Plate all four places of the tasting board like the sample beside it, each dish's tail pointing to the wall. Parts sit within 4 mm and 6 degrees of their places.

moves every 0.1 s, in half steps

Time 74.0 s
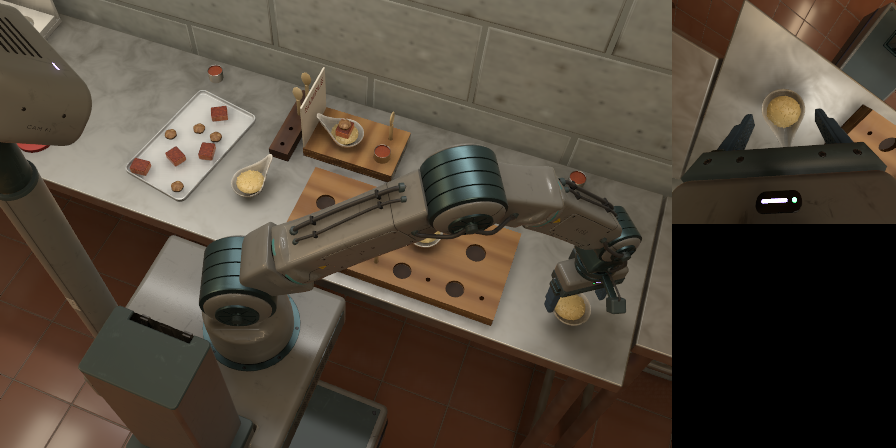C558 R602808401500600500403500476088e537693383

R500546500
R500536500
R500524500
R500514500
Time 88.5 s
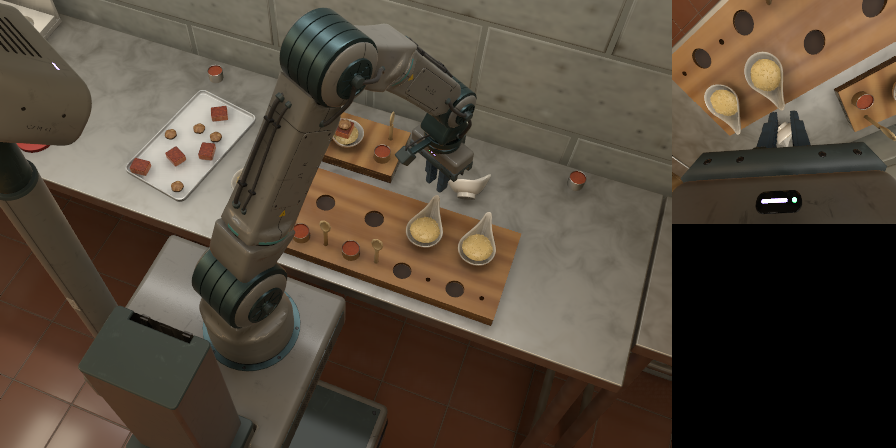C558 R541789454500600500434500576014e494666415

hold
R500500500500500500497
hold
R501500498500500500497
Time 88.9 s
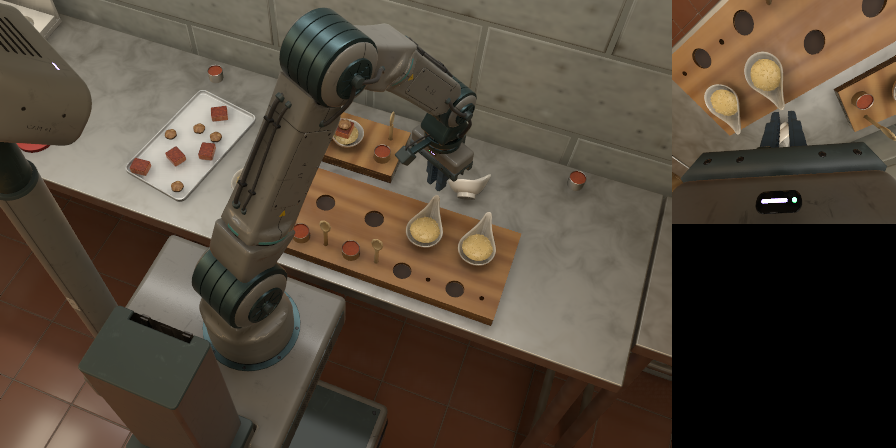C558 R541789454500600500434500576007e494666415

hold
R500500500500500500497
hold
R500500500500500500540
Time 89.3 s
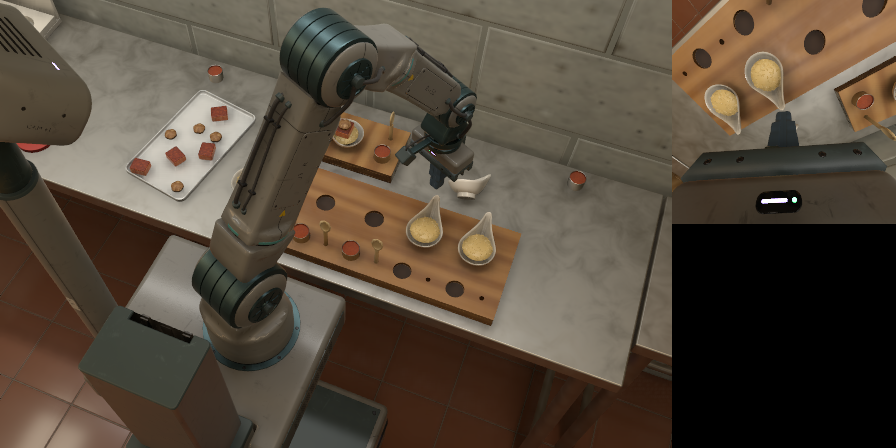C558 R541789454500600500434500576000e494666415

R500500500500500500540
R500500500500500500540
R500500500500500500540
R500500500500500500540
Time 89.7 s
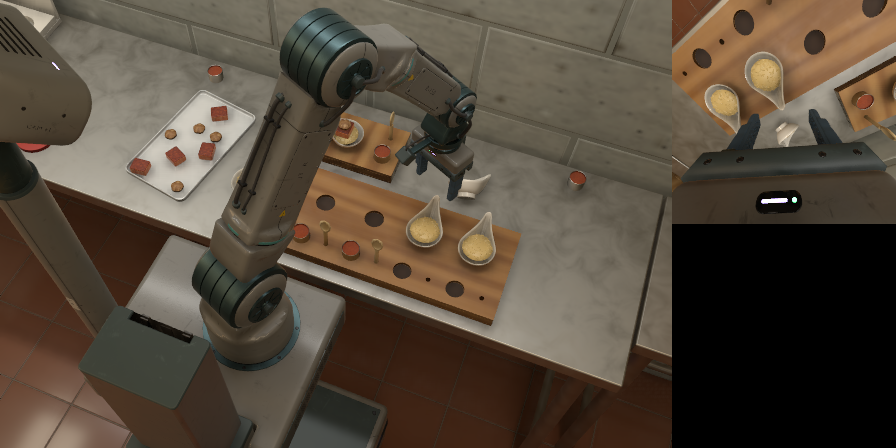C558 R541789454500600500434500575080e494666415

R500500500500500500525
hold
hold
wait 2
R501500503498498499493
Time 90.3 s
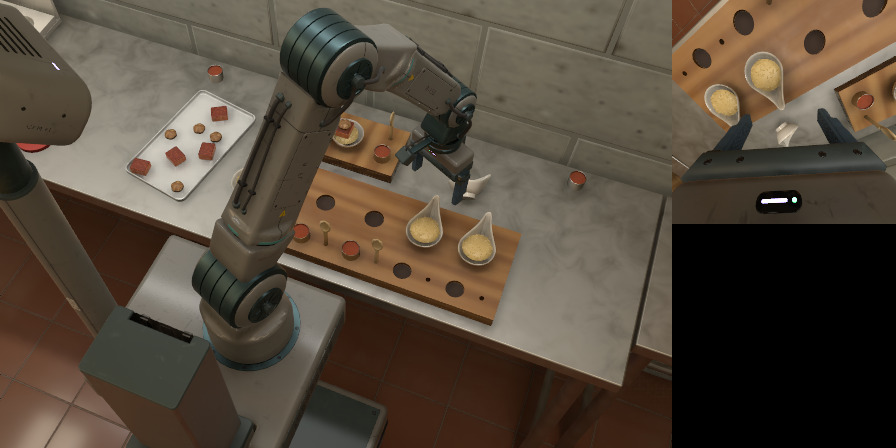C558 R541789454500600499434501575092e494666415

R506502507494492500500
R516508519487482499500
R529516531479474498500
R534524539473468498500
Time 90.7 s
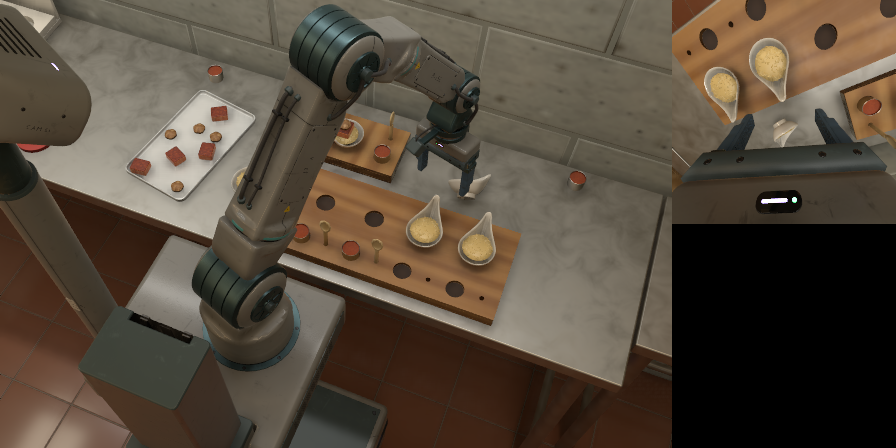C558 R546791458502599488424509564088e497670421

R537528542470464499500
R539532543470462499500
R540536541471462497500
R535536537475468497500
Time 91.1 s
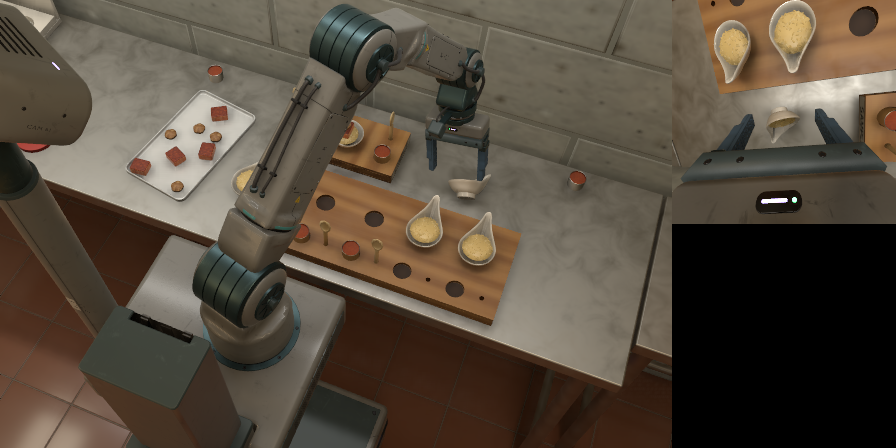C558 R554798467508595468410521538088e502683436

R529532531480474496500
R518520520488482497500
R509510510494490500500
R503502503
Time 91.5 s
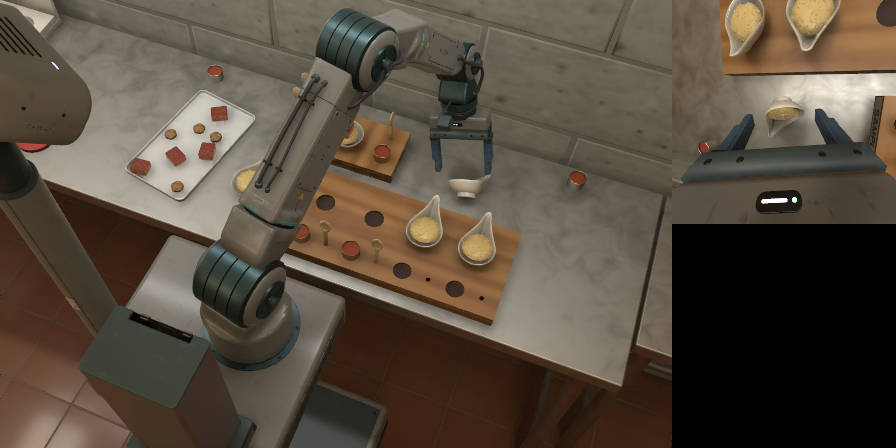C558 R557802471513592462406524526088e504691443

hold
hold
hold
R501506498500500500497
R503514499500500500497
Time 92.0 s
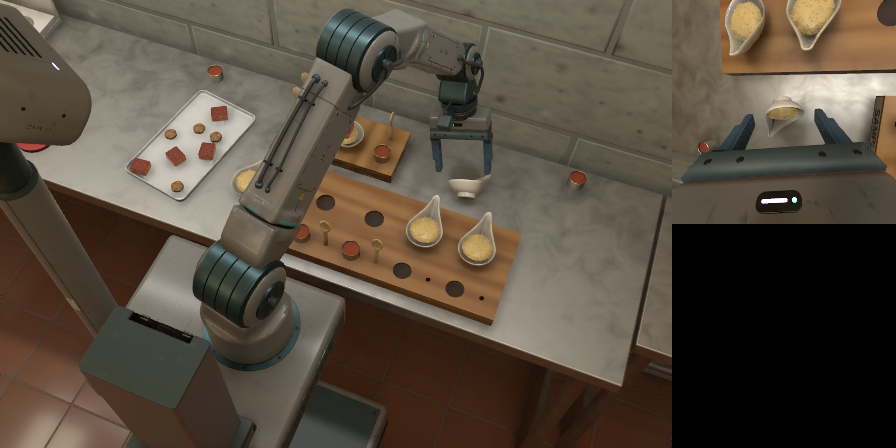C558 R557803471513592462406524526085e504692444

R507528498
R510540497
R511544498
R510540497
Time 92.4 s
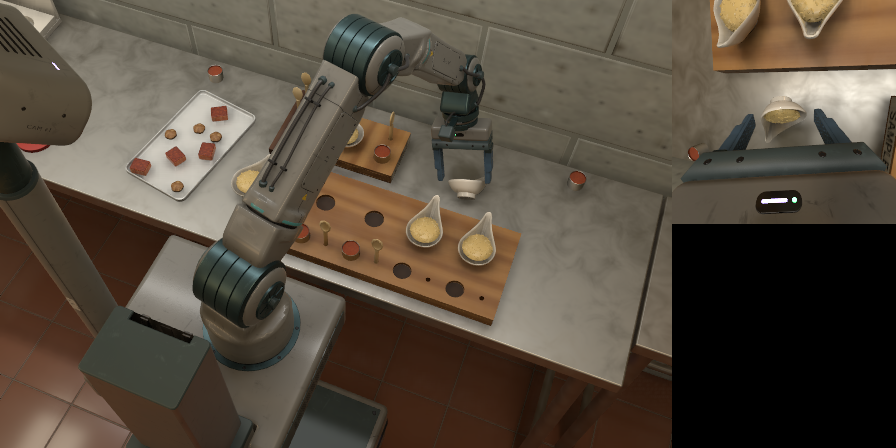C558 R559810470513592462406524526085e507696446

R507532498
R505522498
R503512499
R502506501
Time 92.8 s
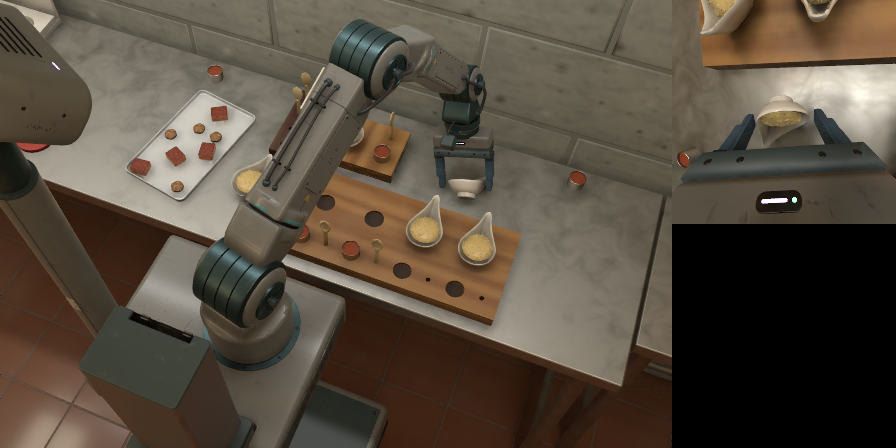C558 R560815470513592462406524526085e508700447

hold
R500500500
R500498500500500500481
hold
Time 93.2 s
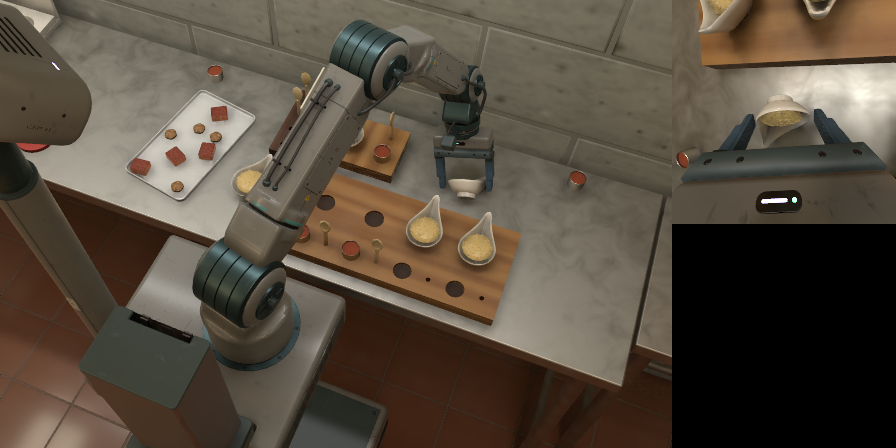C558 R560816470513592462406524526083e508700447

R500500500
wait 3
R500496500500500500506
R500492500
R500484500
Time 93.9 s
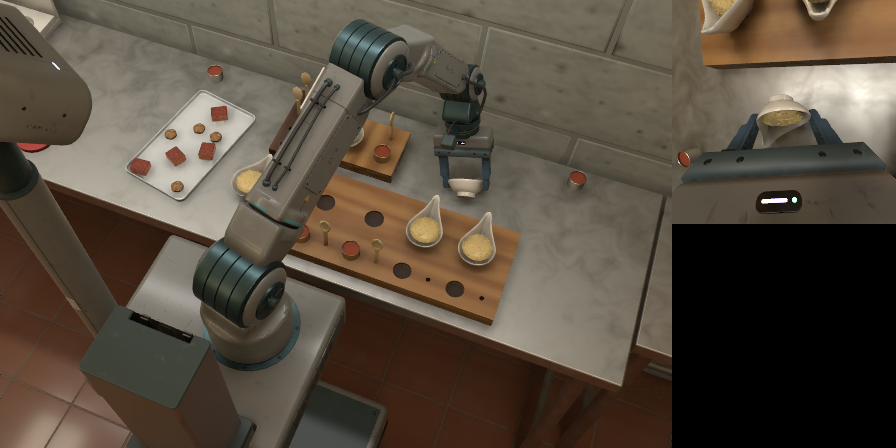C558 R560815470513592462406524526071e508700447

R501480498
R500478500504496501500
R500480500509490506500
R504482501516482508500
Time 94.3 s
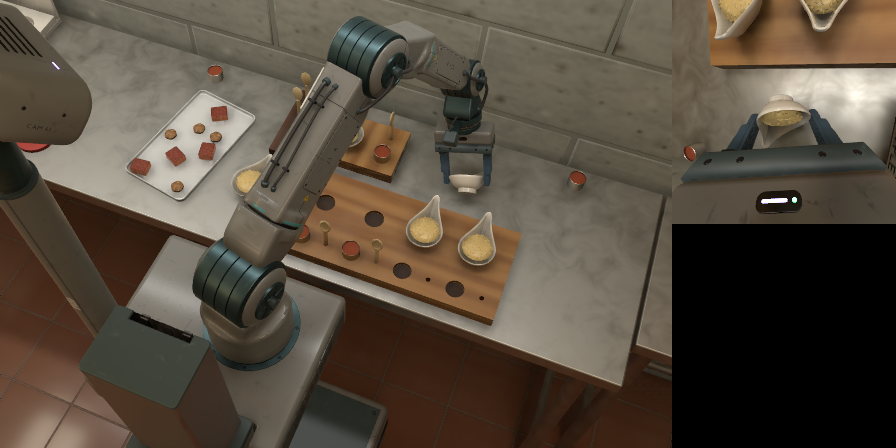C558 R560811470513593465405522523071e508696444

R506488502522476511500
R505492504525474514500
R503496503525474514500
R505498504525472514500
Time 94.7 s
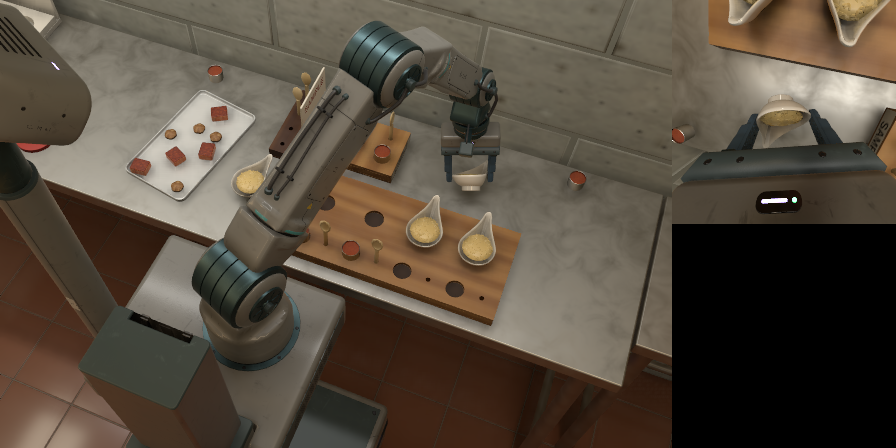C558 R561809471509598484401510508071e513690434

R505496504525472514500
R503496503525472514500
R503498503525472514500
R503498503525472514500
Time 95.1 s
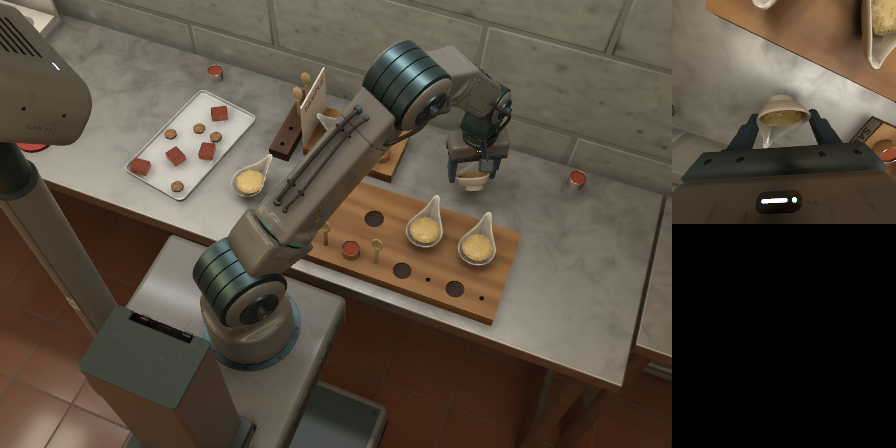C558 R562809472500600503401500488071e521688422

R503498503525474514500
R504498501525474514500
R503498503525472514500
R503500503526472515500
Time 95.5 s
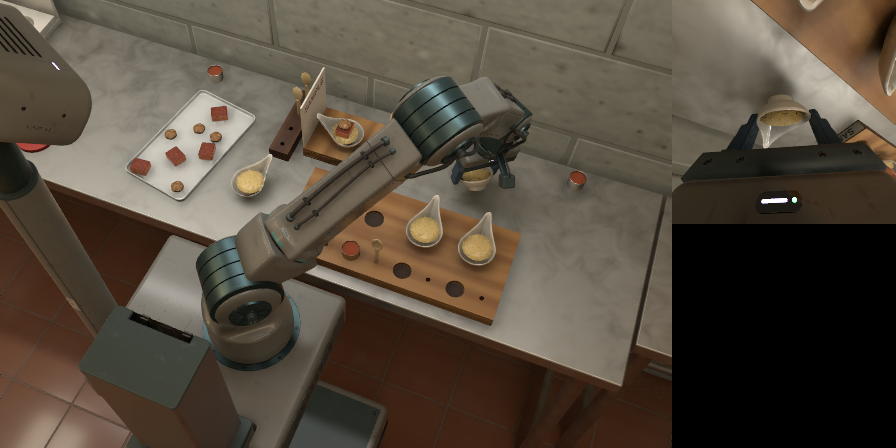C558 R563808473488597520406495467071e531692408

R503506503526472515500
R504508501525472514500
R502508501524472516500
R501508503525474514500
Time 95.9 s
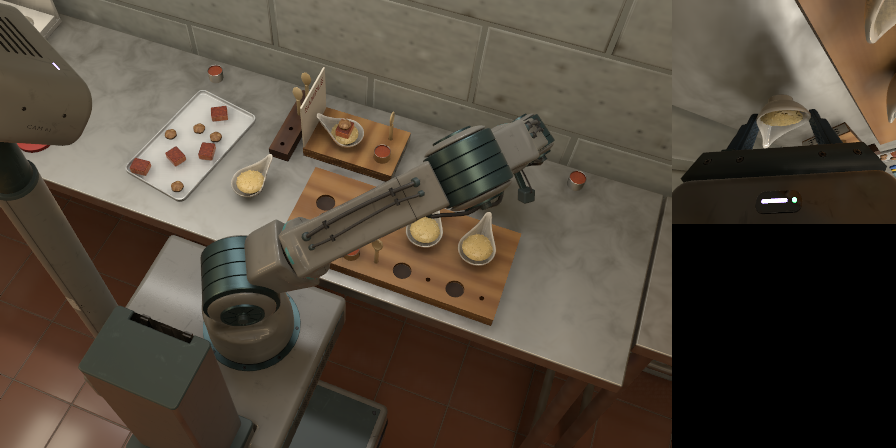C558 R563809473472590533415493447071e541702396

R502510501525474514500
R501510503525472514500
R501508503525472514500
R502506501523476513500
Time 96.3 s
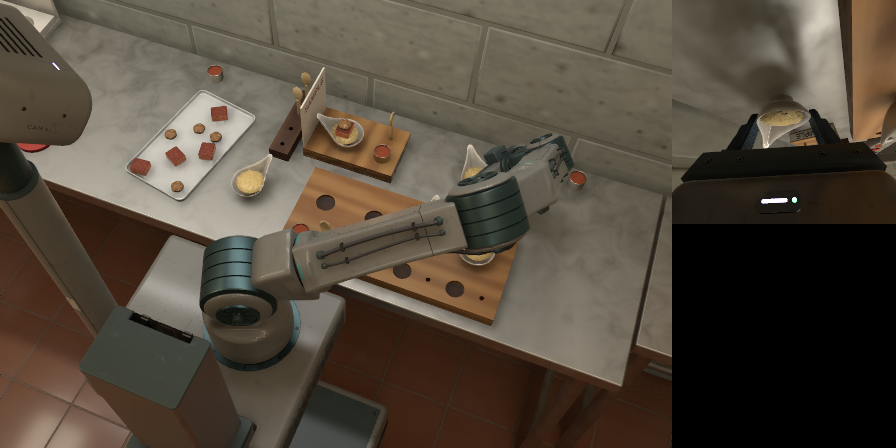C558 R564811474455579542428496430071e549716388

R502504501519480512500
R502504501512488507500
R500504500505494504500
R497502501502498501500
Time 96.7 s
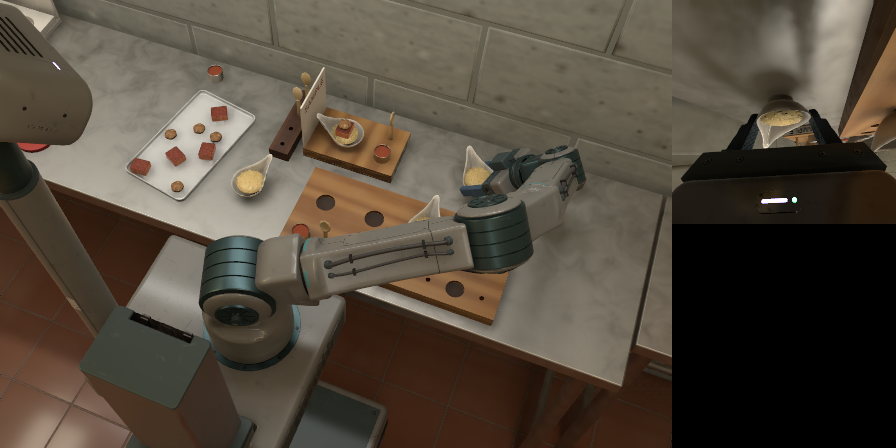C558 R564812474447572544436500423071e551724386

hold
R500500500
hold
hold
R500502500
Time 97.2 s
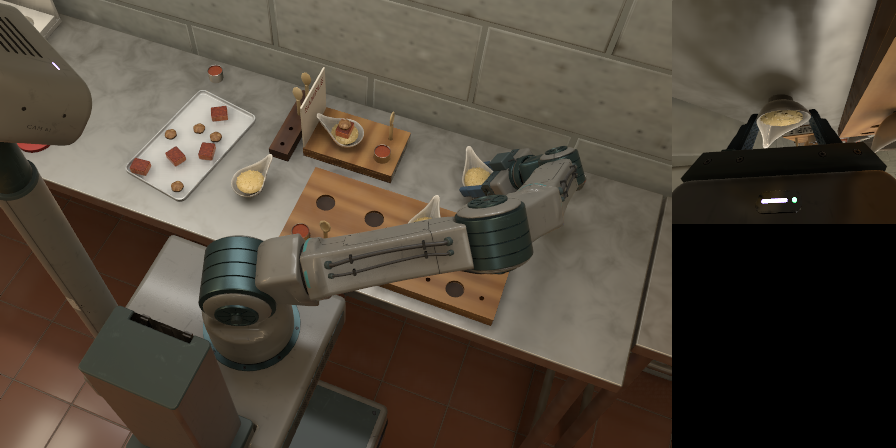C558 R564812474447572544436500423071e551724387

R500506500
R500508500
R500506500
R500506500
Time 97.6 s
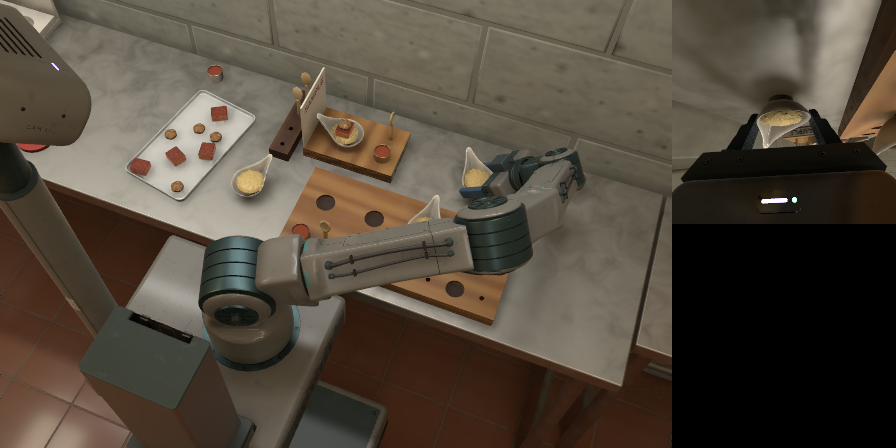C558 R564813474446572544436500423071e552725387

R500508500
hold
R497510501
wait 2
R497506501500498500510
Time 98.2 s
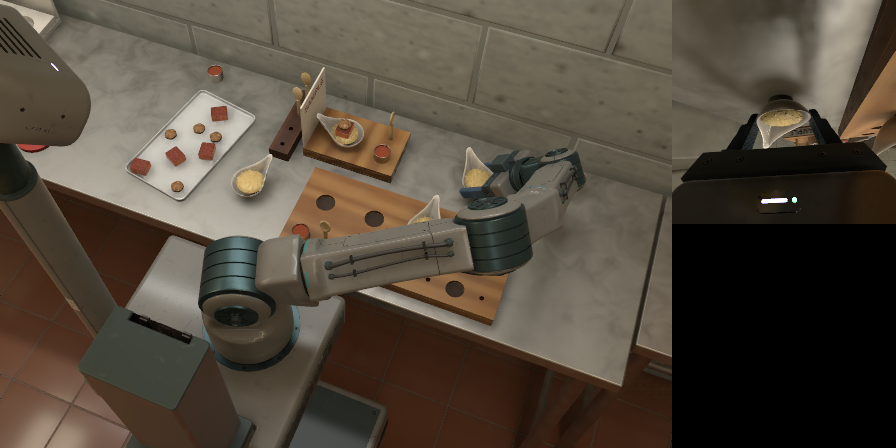C558 R564813474446572544436500423071e552725387

R497502501500498500517
R497500501
R500496500
R501496498499502497500
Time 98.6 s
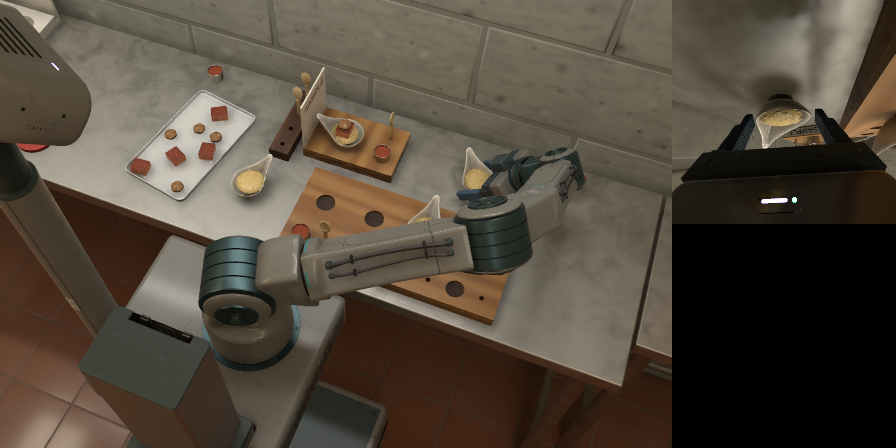C558 R564813474446572544437500423088e552725387

R503494499497504497500
R503486499491508494500
R502478501487510490500
R503476499483514489500
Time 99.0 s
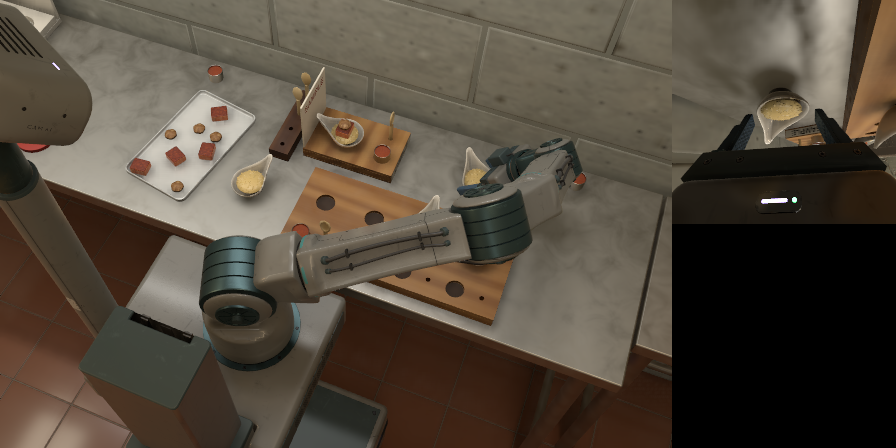C558 R564810474453578542432498427088e550719388

R503476499480518486500
R503474499478520485500
R503474499476520484500
R503478497476520484500
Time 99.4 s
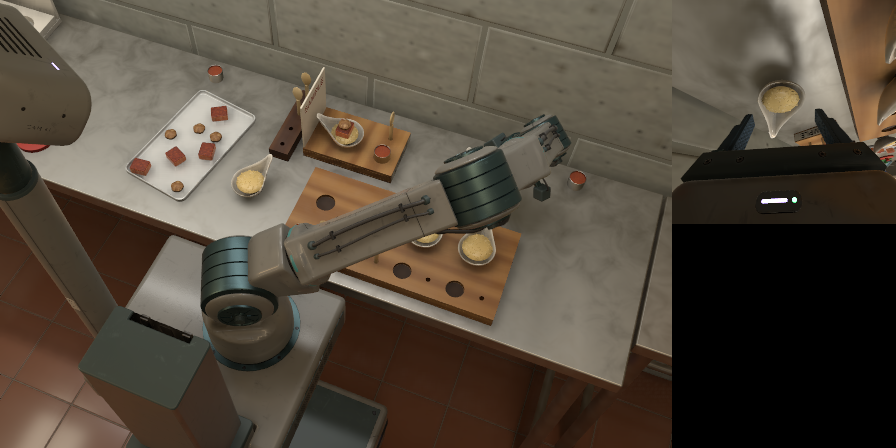C558 R565805474467588534421495438088e543705393

R503480497476520484500
R503482499476520484500
R503486499476520484500
R503490499478520485500
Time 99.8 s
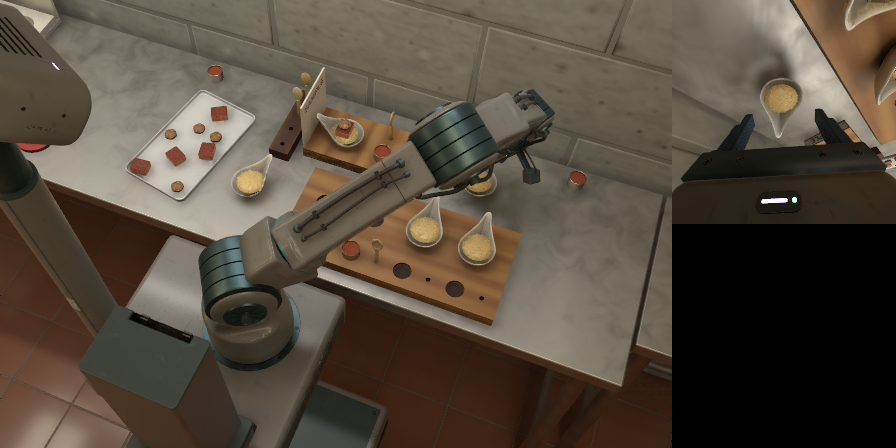C558 R566802473482596521413494452088e535694402

R503494499478518485500
R503498499476518484500
R503498499476518484500
R501498498480516486500
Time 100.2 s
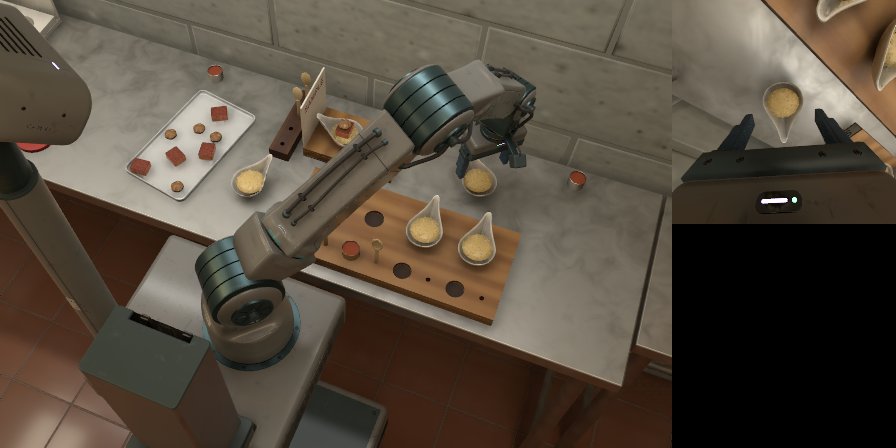C558 R566802473495600506406497465088e527689413

R501498498485514488500
R501500498490510492500
hold
hold
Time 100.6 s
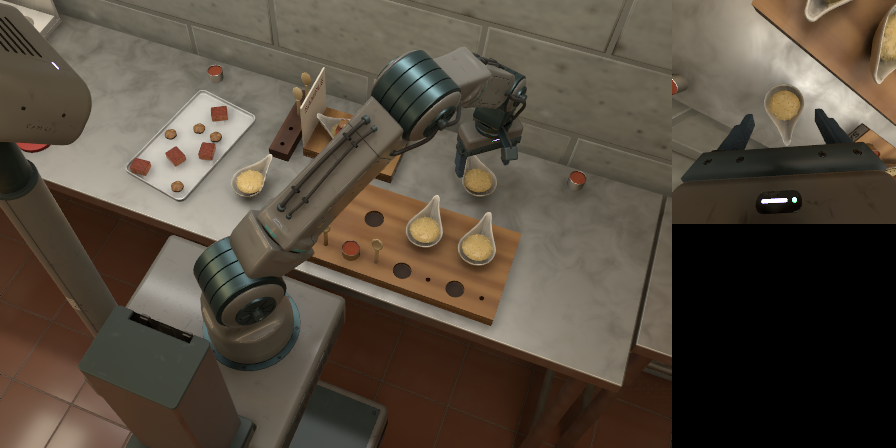C558 R566801473500600500405500470088e523688418

hold
R501508498498502499500
R501518496
R501534496500502500500
R501546496
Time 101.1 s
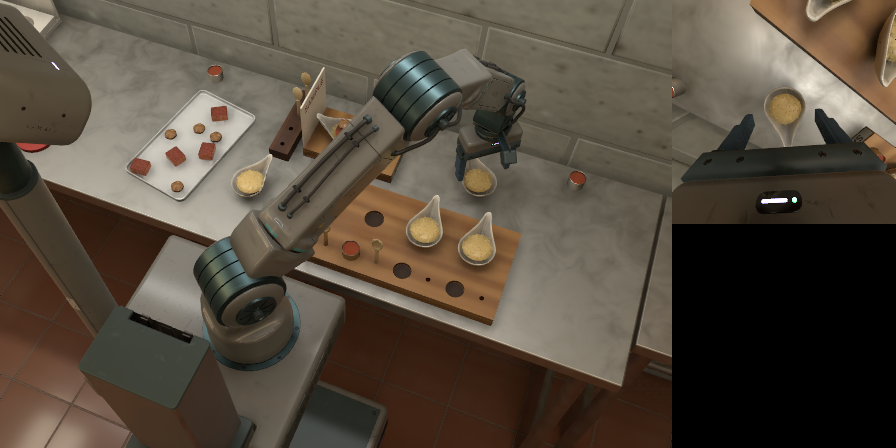C558 R567805472500600500404500472088e524689420

R501550498
R500546500
R500536500
R500526500
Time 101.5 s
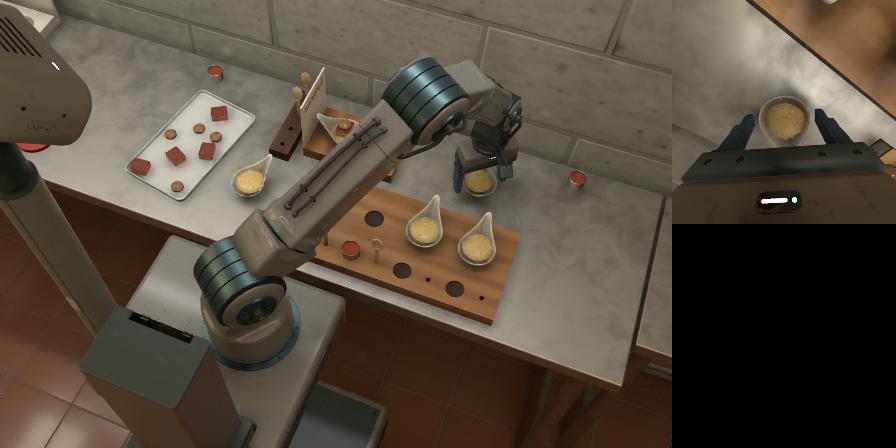C558 R567815472500600500404500472088e527695422

R500514500
R500508500
hold
hold
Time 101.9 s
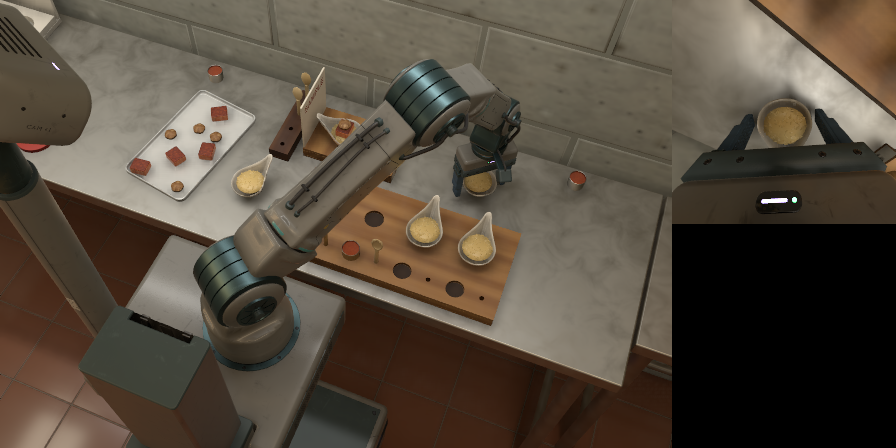C558 R567817472500600500404500472088e528696423

R498498499500500500479
hold
R500500500
hold
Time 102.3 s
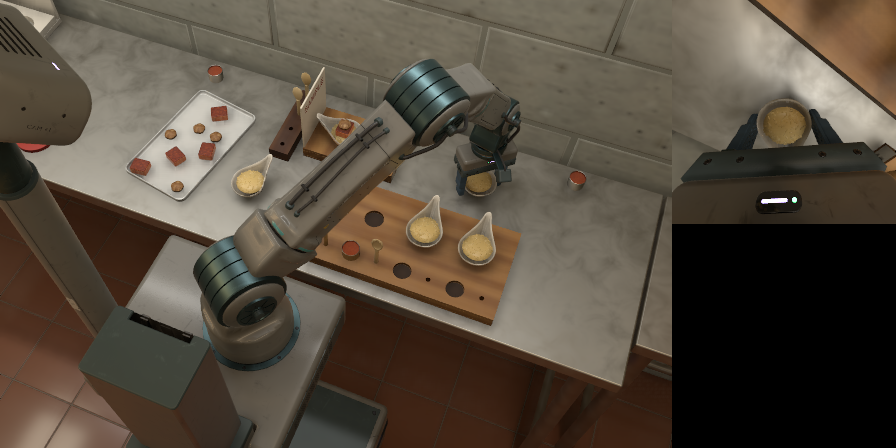C558 R567817472500600500404500472071e527696423

hold
hold
R497496501500502500506
R493488502
R476474501500506500500
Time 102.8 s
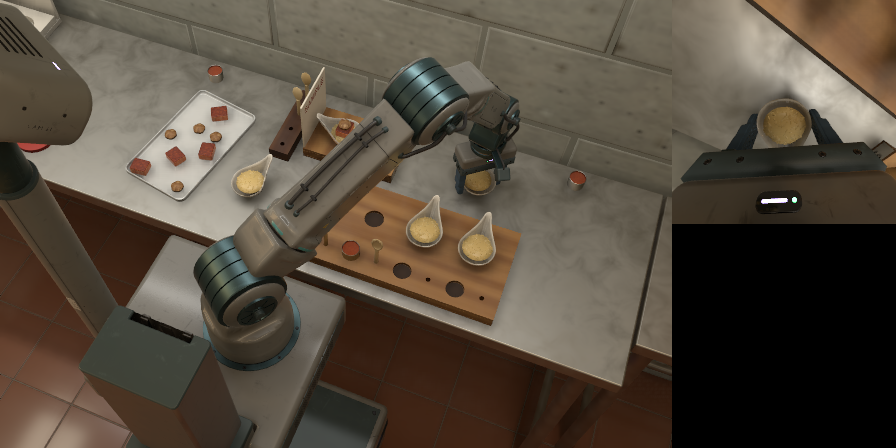C558 R566816472500600500404500473071e527695423

R453460499500514500500
R422450495500524500500
R397450490500532500500
R386460479500536500500
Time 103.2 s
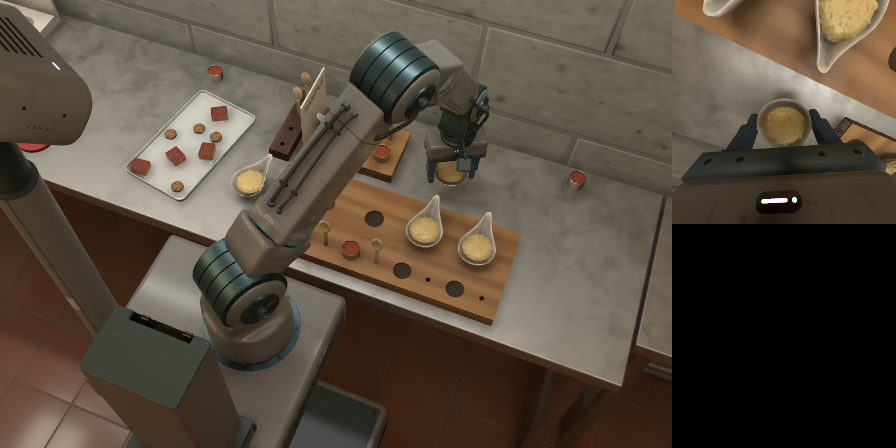C558 R548806470501600500400501492071e516683422

R385472470499538502500
R391486455501538503500
R396494447502538501500
R406498438500536500500
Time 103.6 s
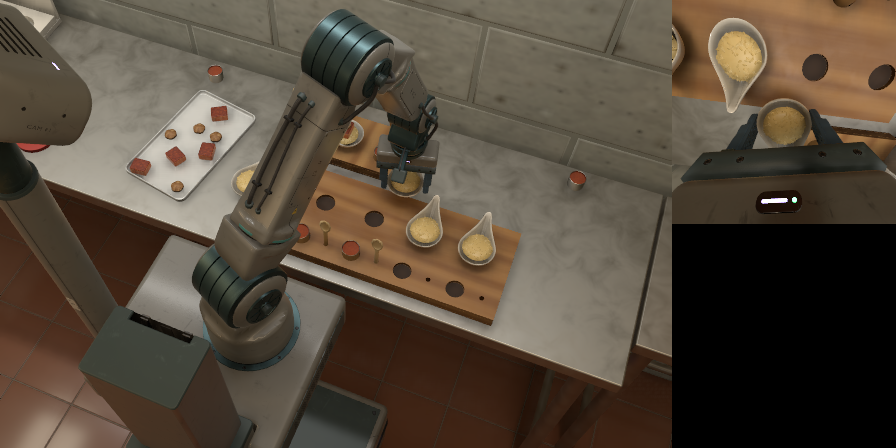C558 R525803460501600500402501520071e500671420

R418500436499532502500
R438506444499526502500
R457510455499518502500
R474514473499510502500
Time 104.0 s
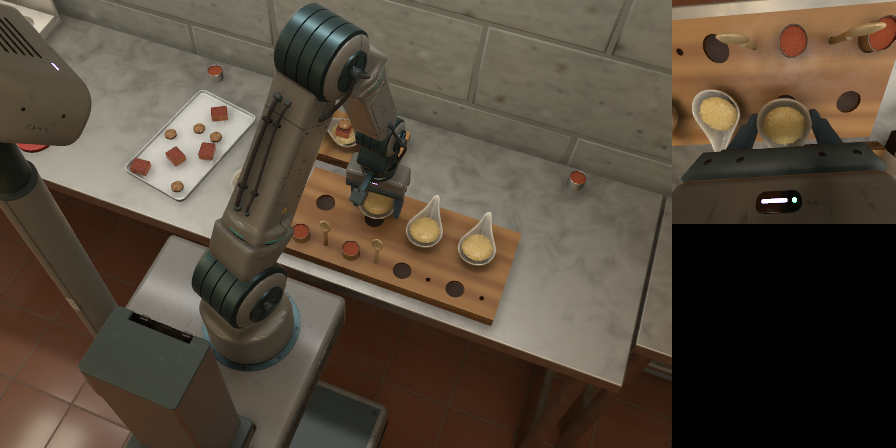C558 R513805449500600500407500537071e492666417

R488514487500506500500
R495510496
R498506499
hold
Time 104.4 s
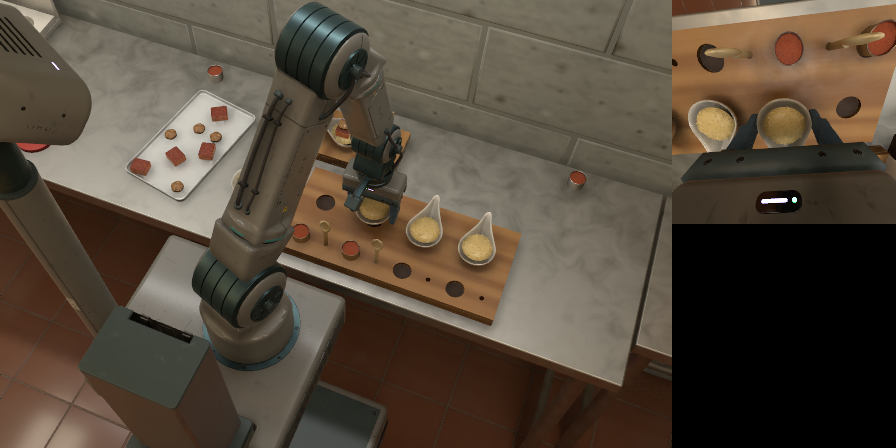C558 R512807448500600500408500538071e492667419

hold
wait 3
R501504498500502500500
R499508497500504500500
R499510497500504500500
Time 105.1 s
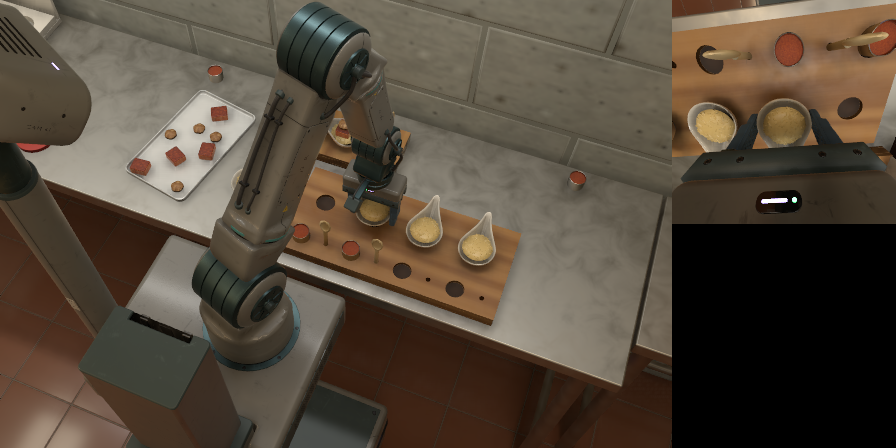C558 R512808448500600500408500540071e493667419

R500508500
R500508500
R500510500
R501510498
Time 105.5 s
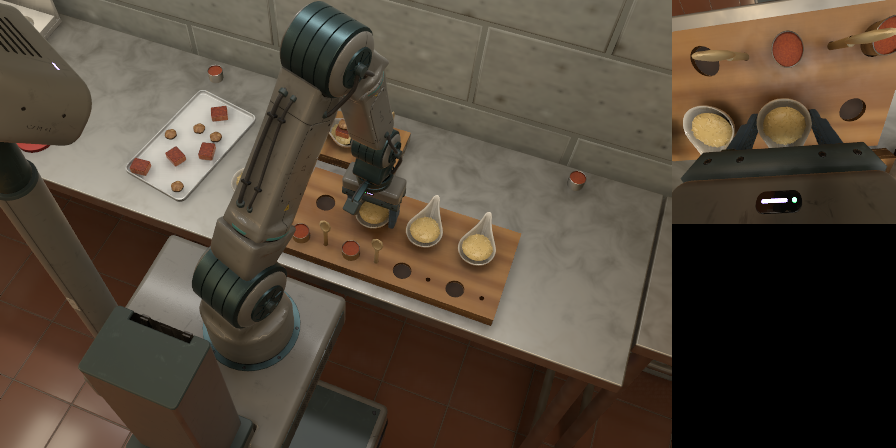C558 R512810448500600500409500540071e494669421

R500506500
R500504500
hold
hold
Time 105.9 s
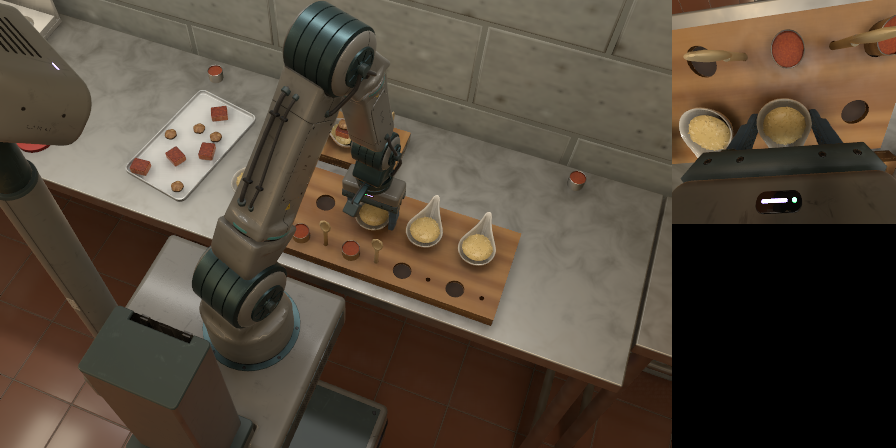C558 R512811448500600500409500540071e495670422

hold
R500500500500500500514
hold
hold
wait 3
